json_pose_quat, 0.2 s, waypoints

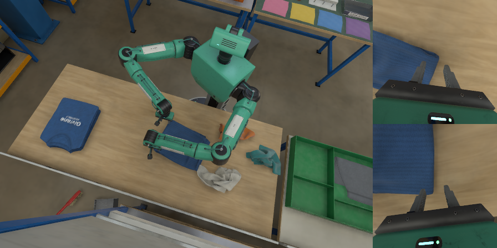R 475 -49 922, 0 1 -100, 49 -87 -1, 44. L 650 47 924, 0 0 -100, 50 -86 0, 44. Base. Camera 786 351 2123, -31 -22 -93, -72 69 8
{"right": {"position": [0.475, -0.049, 0.922], "rotation": [0.003, -0.967, -0.256, 0.000], "gripper": 0.044}, "left": {"position": [0.650, 0.047, 0.924], "rotation": [0.000, 0.965, 0.261, 0.000], "gripper": 0.044}, "base": [0.000, 0.000, 0.000]}

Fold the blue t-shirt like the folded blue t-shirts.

{"right": {"position": [0.492, -0.079, 0.905], "rotation": [0.000, -0.967, -0.256, 0.000], "gripper": 0.046}, "left": {"position": [0.668, 0.016, 0.908], "rotation": [0.001, 0.966, 0.260, 0.001], "gripper": 0.045}}
